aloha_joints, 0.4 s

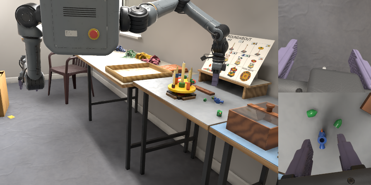R joints 116 41 107 95 54 17 -110, 153 -714 914, 0 1 -100, 88 -47 -1, 44. L joints 7 4 24 93 4 -87 -28, 479 454 754, 21 11 -97, 1 -99 -11, 94. Torso joints 409. Base. Camera -1173 -177 1300, 94 -7 -32, -6 -100 4
[0.115, 0.064, 0.410, 1.628, 0.075, -1.517, -0.489, 1.00, 2.031, 0.708, 1.869, 1.666, 0.936, 0.295, -1.926, 0.47, 0.409, 0.000, 0.000, 0.000]

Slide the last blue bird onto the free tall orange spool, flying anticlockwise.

[0.115, 0.065, 0.410, 1.627, 0.075, -1.517, -0.489, 1.00, 1.969, 0.870, 1.989, 1.539, 0.846, 0.272, -1.779, 0.47, 0.409, 0.000, 0.000, 0.000]
